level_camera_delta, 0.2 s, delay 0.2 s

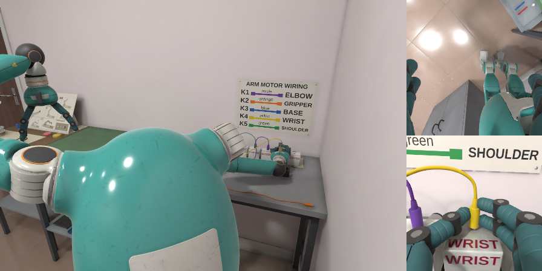R 416 550 1209, 35 -1 94, 93 -9 -35, 6, tips 0 -12 145, 12 11 146, -12 11 146. L -511 274 762, 0 100 0, 91 0 42, 126, tips 0 75 145, 12 -74 147, -12 -74 147. Base. Camera 1453, 0 36 93, 100 1 0

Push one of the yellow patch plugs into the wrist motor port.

R500516499499500501494t500524487i500480491m500481491 L501500501500500500500 B500500500
